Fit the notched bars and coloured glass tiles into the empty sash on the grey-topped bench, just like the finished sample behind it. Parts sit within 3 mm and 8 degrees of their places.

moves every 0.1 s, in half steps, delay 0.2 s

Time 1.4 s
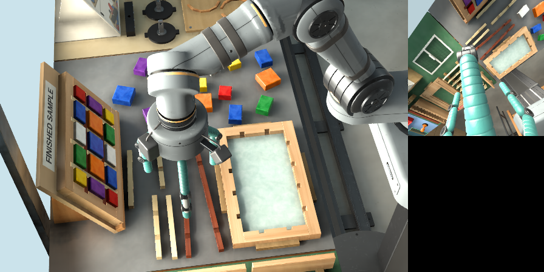C553 R484759413500600499488501599128e536676440

hold
R500504500
R500514500e500514500
R500530500e500532500
R500542500e500542500
R500552500e498544499
R500552500e498544499
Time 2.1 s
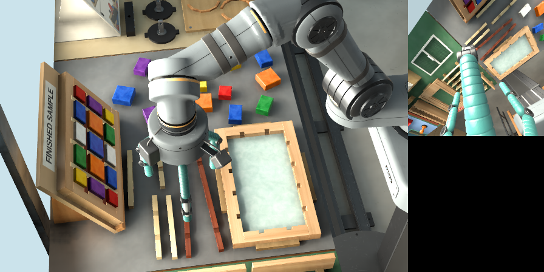C553 R484764413500600499488501599128e536679440

R500548500e500544500
R500542500e500542500
R500540500e500540500
R500538500e500540500
R500540500e500542500
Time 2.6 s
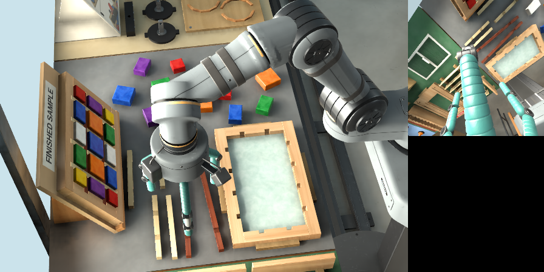C553 R484777413500600499488501599128e535691439

R500542500e500542500
R500540500e500542500
R500536500e502542501
R500526500e502538501
R500512500e502522501
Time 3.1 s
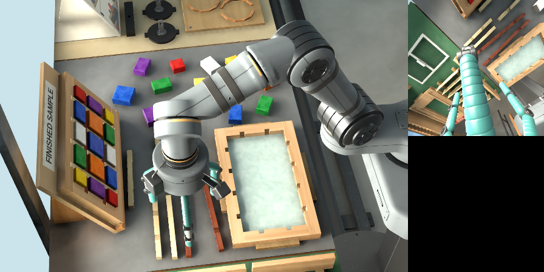C553 R484788413500600499488501599128e536702439

hold
hold
hold
hold
R490512511500494500460
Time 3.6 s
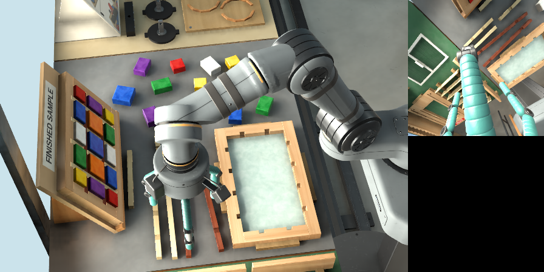C553 R484790413500600499488501599128e536707440

R479522526500488500460
R462538542500476500460
R452554555500464500460
R447572561500454500460
R447582561500452500460
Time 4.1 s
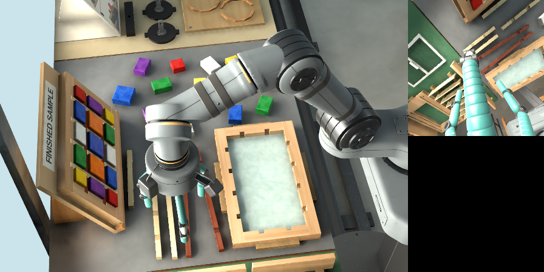C553 R478796419500600500475500597109e532709442

R454590551500460500460
R464592538500472500460
R480578524499482502460
R490556511499492502463
R496534503501496503500
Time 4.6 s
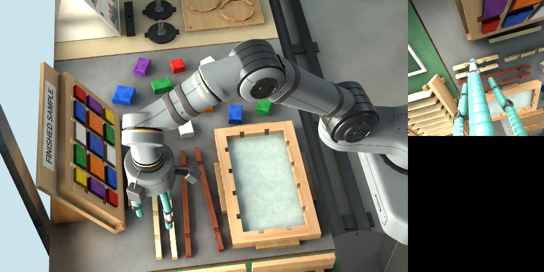C553 R466819432502600500443501582064e518720447

R499520502
R500510500499500502500
hold
hold
hold
